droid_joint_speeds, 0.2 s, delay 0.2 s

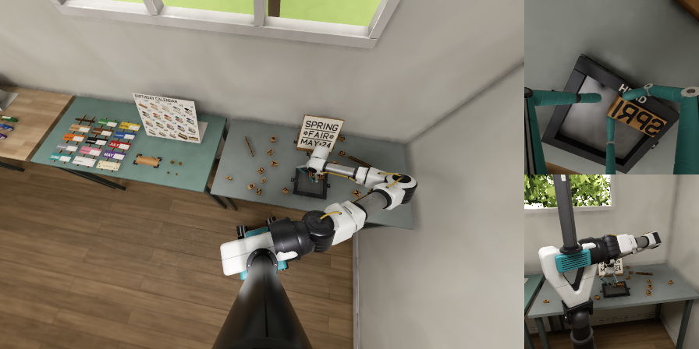R joints 61 82 -97 122 65 -64 161, 379 -426 6, -1 -1 -100, -40 -92 2, 42, tips 0 -26 171, 25 13 172, -25 12 173. Torso joints 465. Base. Camera 31 -25 1125, 35 -8 -93, -24 -97 -1

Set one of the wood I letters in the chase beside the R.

[0.02, 0.01, 0.02, 0.02, 0.02, -0.03, -0.01, 0.77, 0.000, -0.012, 0.003, 0.012, 0.004, 0.006, -0.013, 0.010, 0.006, 0.000, 0.000, 0.000, 0.00]
